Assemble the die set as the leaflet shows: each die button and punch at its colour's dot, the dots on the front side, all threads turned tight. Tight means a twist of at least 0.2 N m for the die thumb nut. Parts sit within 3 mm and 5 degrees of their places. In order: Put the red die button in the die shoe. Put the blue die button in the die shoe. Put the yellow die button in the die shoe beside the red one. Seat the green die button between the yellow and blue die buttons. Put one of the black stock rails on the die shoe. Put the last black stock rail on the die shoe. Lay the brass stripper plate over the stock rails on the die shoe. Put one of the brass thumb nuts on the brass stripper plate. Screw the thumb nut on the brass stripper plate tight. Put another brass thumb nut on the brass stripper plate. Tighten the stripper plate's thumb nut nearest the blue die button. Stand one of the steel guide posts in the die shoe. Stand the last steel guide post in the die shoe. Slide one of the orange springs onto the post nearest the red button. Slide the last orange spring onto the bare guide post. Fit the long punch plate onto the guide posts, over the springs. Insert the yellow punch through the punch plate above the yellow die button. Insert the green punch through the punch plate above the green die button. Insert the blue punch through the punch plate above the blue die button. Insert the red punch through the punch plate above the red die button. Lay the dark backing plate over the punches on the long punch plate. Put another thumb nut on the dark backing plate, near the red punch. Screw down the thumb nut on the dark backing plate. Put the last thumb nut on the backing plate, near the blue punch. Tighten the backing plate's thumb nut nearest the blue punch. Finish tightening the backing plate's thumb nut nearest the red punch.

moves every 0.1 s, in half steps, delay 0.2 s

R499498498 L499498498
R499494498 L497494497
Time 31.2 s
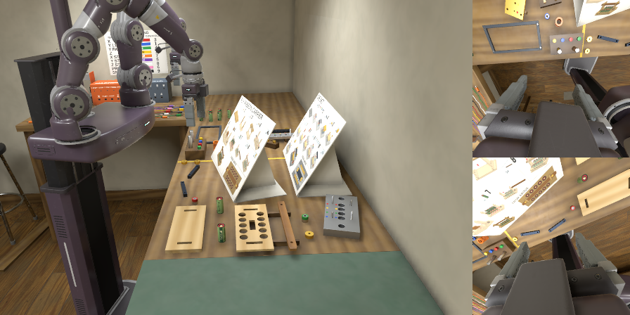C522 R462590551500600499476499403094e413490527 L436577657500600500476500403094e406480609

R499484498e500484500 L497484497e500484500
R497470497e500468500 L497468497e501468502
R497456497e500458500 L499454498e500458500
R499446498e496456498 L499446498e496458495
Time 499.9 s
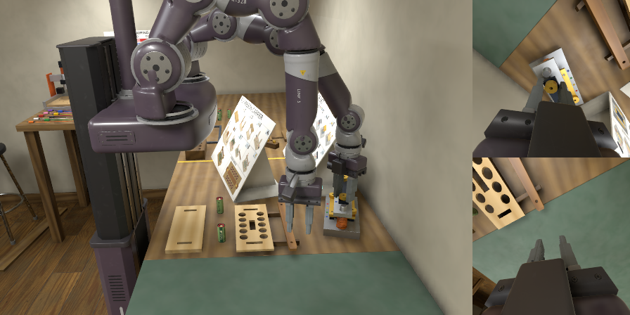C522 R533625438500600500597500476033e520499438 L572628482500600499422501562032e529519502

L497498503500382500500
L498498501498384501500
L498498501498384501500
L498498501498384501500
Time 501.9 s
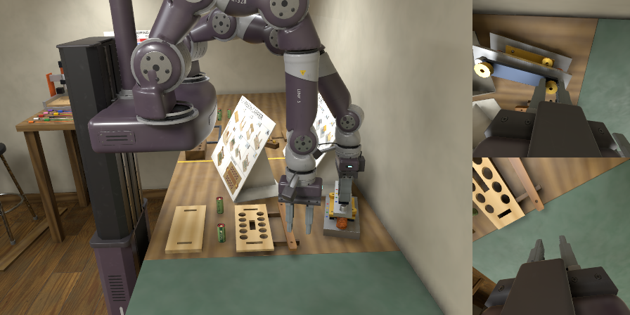C522 R533625438500600500597500476033e520499438 L572628482501600499466500406024e529519502

hold
L497498503500480500495
hold
L497498503500500500500
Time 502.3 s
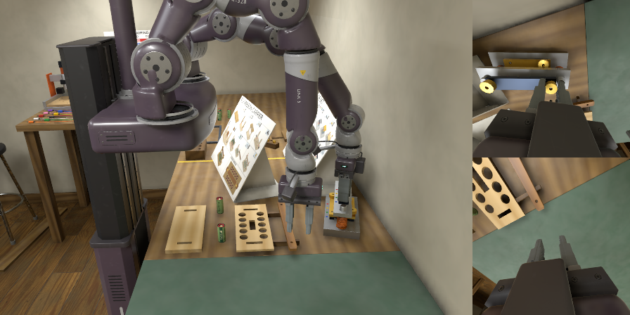C522 R533625438500600500597500476033e520499438 L572628482500600499460500408024e529519502

L497498503500500500490
hold
L497498503500502500500
L497498503500516500500
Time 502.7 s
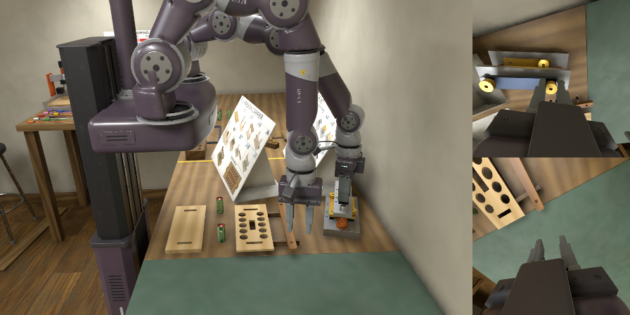C522 R533625438500600500597500476033e520499438 L572628482501600499461500408024e529519502

L497498503500534500500
L498498501500546500500
L498498501500548500500
L498498501499538498500
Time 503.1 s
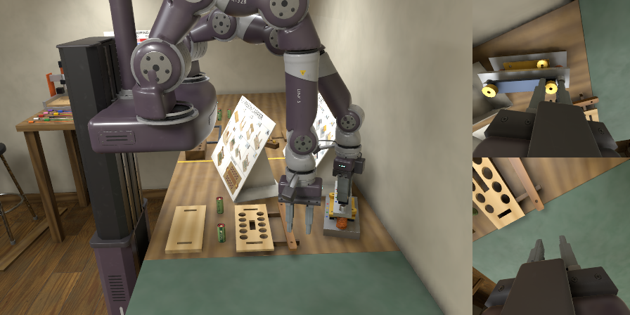C522 R533625438500600500597500476033e520499439 L572628482500600499443500418025e529519502

L498498501499524498500
L498498501500518500500
L500498503500516500500
L500498503500516500500
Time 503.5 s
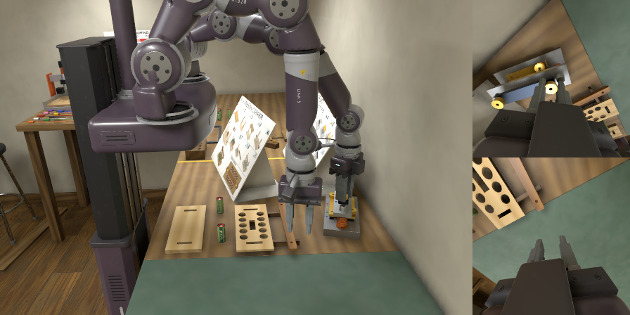C522 R533625438500600500597500476033e520499439 L572628482500600499427500432024e529519502

L498498504500516500500
L498498504502526499500
L498498504500538497500
L500498503499544498500
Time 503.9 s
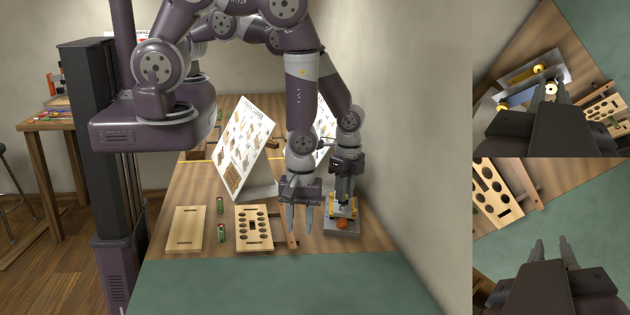C522 R533625438500600500597500476033e520499438 L572628482500600499417500444023e529519502

L500498503500546500500
L500498503500538500500
L498498501500498500500
hold
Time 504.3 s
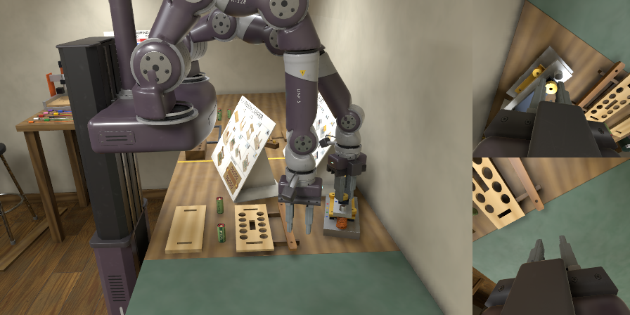C522 R533625438500600500597500476033e520499438 L572628482500600499404500471023e529519502

L497498503
hold
hold
L497498503500500500510
hold
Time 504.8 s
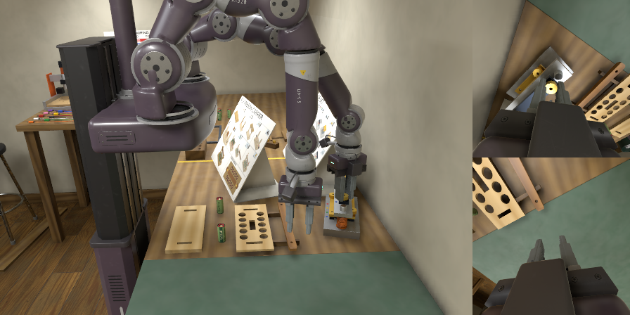C522 R533625438500600500597500476033e520499439 L572628482500600499407500465023e529519502

hold
hold
hold
L498482501500498500500
L498460501
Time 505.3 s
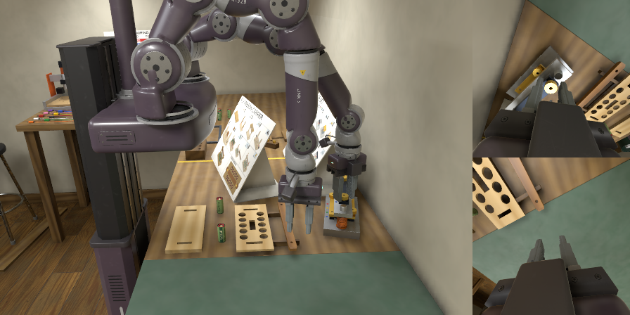C522 R533625438500600500597500476033e520499439 L572628482500600499406500465033e529519502

L498446504500490500500
L499442508500480500500
L501456514500464500500
L504478520501450502503
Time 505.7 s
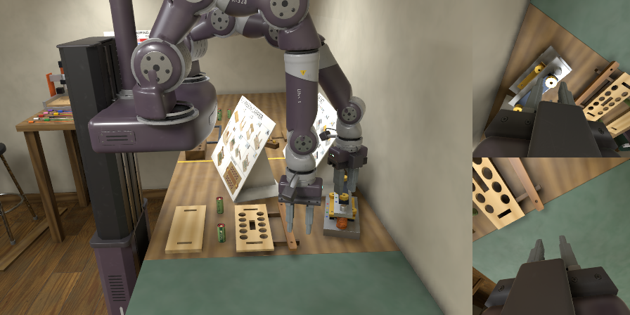C522 R533625438500600500597500476033e520499439 L572621482501600499408500461033e529513503

L505494525500436503500
L506498526498426501500
L503500529500422500500
L503500529501422502504
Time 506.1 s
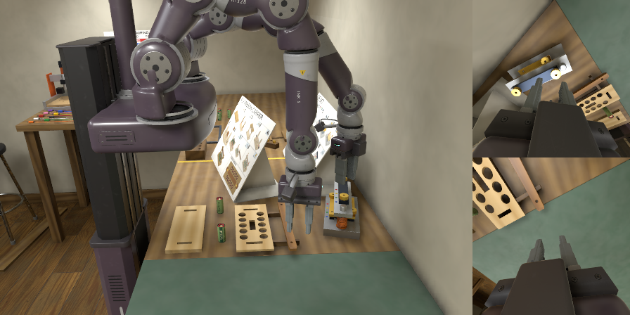C522 R533625438500600500597500476033e520499438 L573615487500600499432499427036e529508506

L503500529501422502500
L506500529500420500500
L506500529500422500500
L506502529500422500500
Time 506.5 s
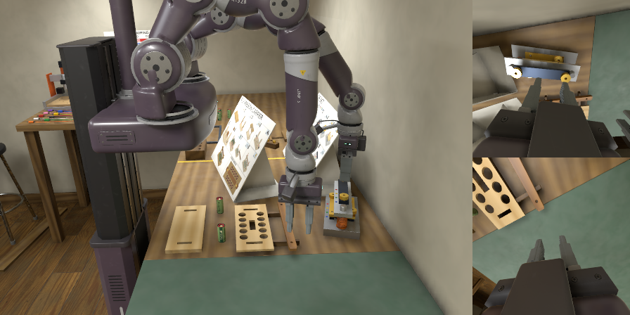C522 R533625438500600500597500476033e520499438 L575616492500600499483499401040e530508510

L504502527501422502500
L503500529501420502503
L504500527502420499500
L504500527502422499500
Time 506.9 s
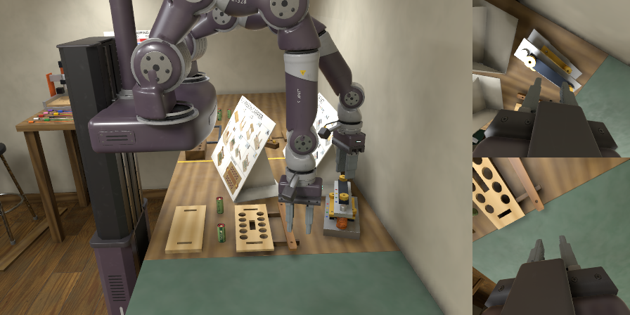C522 R533625438500600500597500476033e520499438 L576616498500600499534499406040e531508512

L504500527500422500500
L504500527500422500500
L504502527500422500500
L504502527500426500500
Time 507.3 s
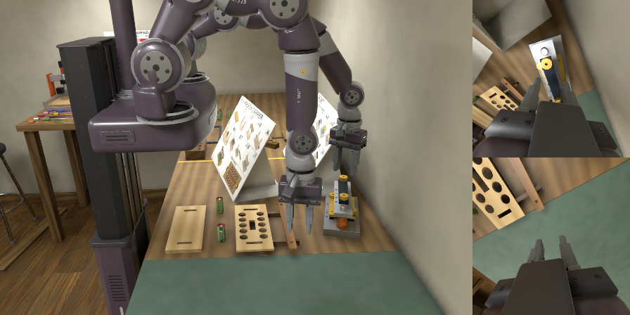C522 R533625438500600500597500476033e520499438 L578617504500600499585500447043e532509516

L503502523502434499500
L504506520502446499500
L500512516500460500500
L499516511500474500500
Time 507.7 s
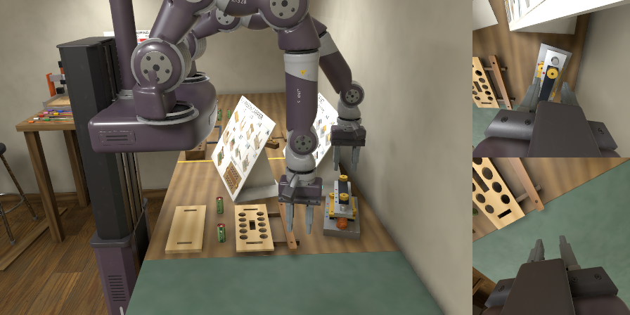C522 R533625438500600500597500476033e520499438 L579618509500600500600500496043e533509519

L499516506500484500500
L500512503500492500500
L497506503500496500500
hold
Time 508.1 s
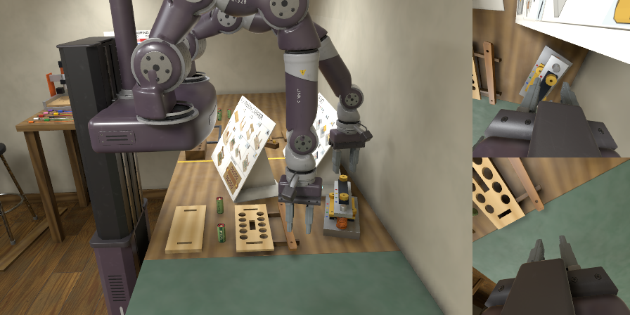C522 R533625438500600500597500476033e520499439 L580621511500600500599500515043e534513520

hold
hold
hold
hold
L499498498
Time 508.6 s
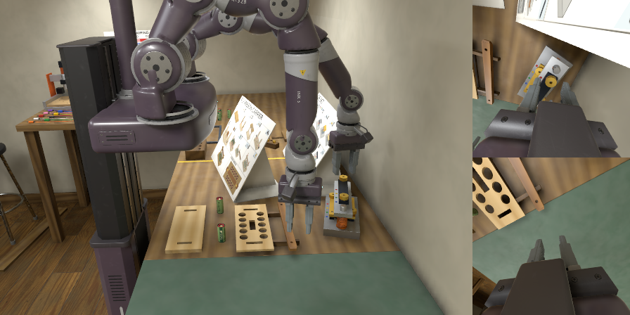C522 R533625438500600500597500476033e520499439 L579622511500600500599500516043e534513520

hold
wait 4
L496510501500500497491
L496522501
L496522501
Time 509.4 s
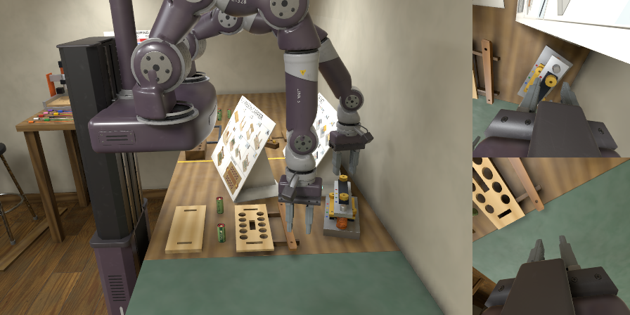C522 R533625438500600500597500476033e520499439 L580622511500600500599500516042e534513520

L498516501
L498510501
hold
hold
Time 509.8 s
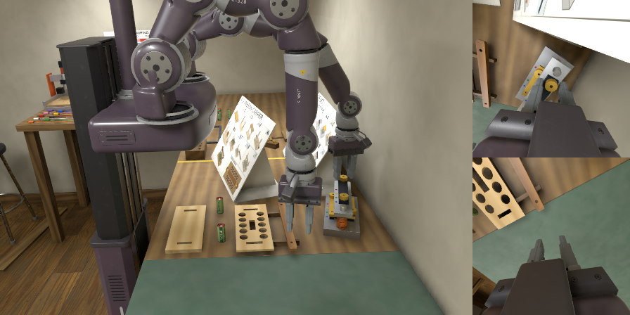C522 R533625438500600500597500476033e520499438 L579627511501600500599499516034e535517520

hold
L498500501502544499487
L498500501502586499500
L497500500500604500500
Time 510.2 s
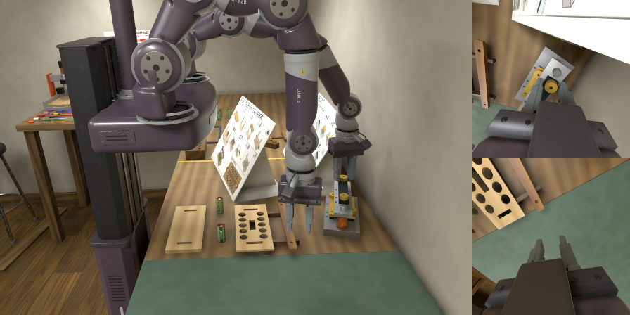C522 R533625438500600500597500476033e520499438 L579627511501600500600499504024e535517520

L497500500500600500500
L498498501500464500495
hold
hold
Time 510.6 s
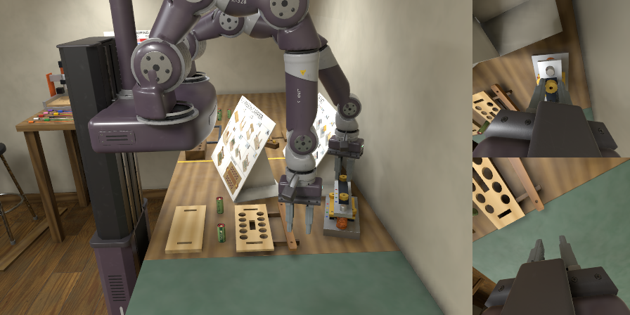C522 R533625438500600500597500476033e520499438 L579627511501600500595499467024e535517520

hold
hold
L498498501500500500490
hold
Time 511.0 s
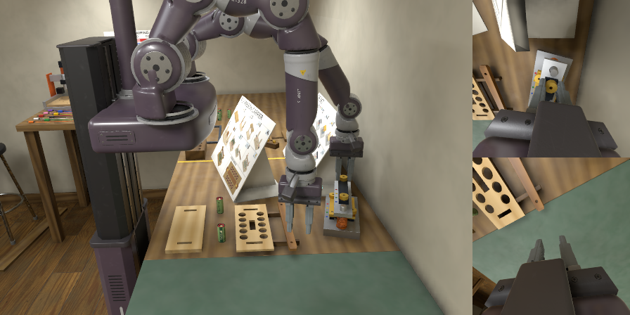C522 R533625438500600500597500476033e520499438 L579627511501600500598499482024e535517520

L498498501500510500500
L498498501502528499500
L498498501502540499500
L498498501500546500500
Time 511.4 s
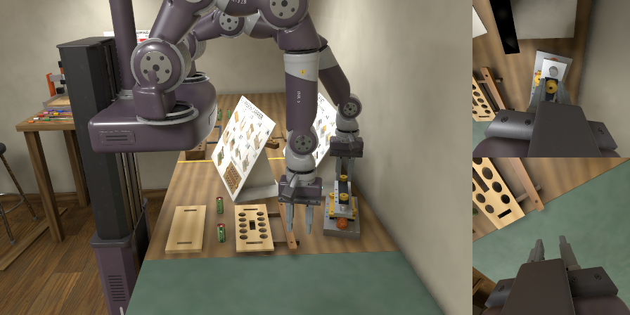C522 R533625438500600500597500476033e520499439 L579627511501600500596499473023e535517520

L497498500500548500500
L497498500500548500500
L498498501500548500500
L498498501500548500500
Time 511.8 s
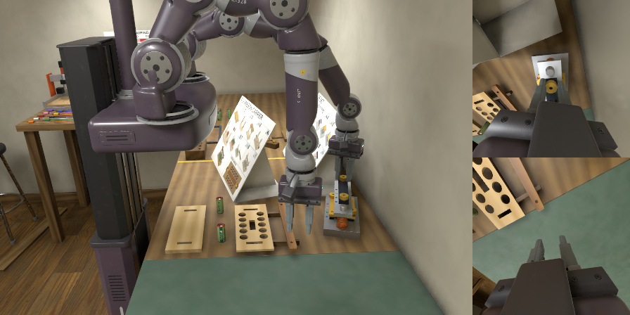C522 R533625438500600500597500476033e520499439 L579627511501600500584499446023e535517520

L498498501500540500500
L497498500500528500500
L497498500500520500500
L498498501500516500500
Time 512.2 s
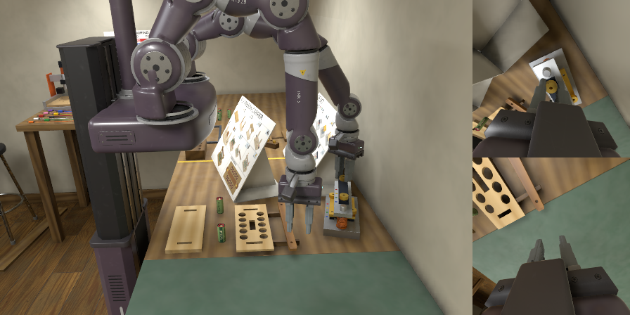C522 R533625438500600500597500476033e520499438 L580627511501600500562499421023e535517520

L498498501500516500500
L497498500500516500500
L497498500500516500500
L497498500500516500500
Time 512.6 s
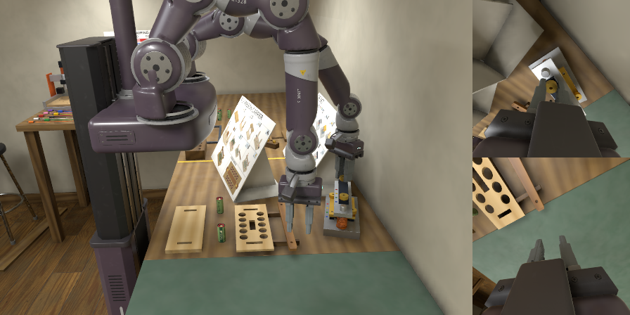C522 R533625438500600500597500476033e520499438 L580627511501600500552499415023e535517520

L498498501500516500500
L498498501500516500500
L497498503502516499500
L496498501502518499500
